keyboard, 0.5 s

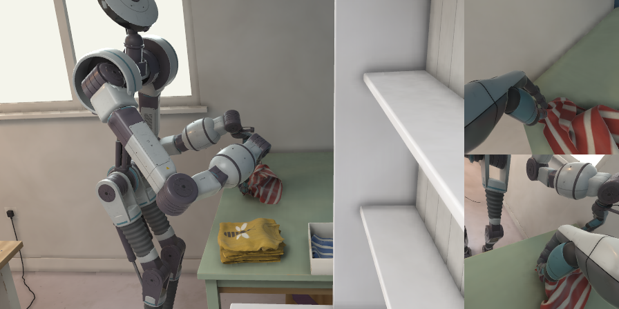R -11 856 1860, 1 100 0, -44 0 90, 0, tips 20 51 151, 26 66 154, 6 64 152. L 19 855 2241, 0 100 1, -37 1 -93, 0, tips 23 -51 152, 32 -68 154, 6 -64 152. Base. Camera 1685, -2 35 94, 100 7 0

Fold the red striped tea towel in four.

R> d1 r13 e4 L> d1 r14 s4 q1
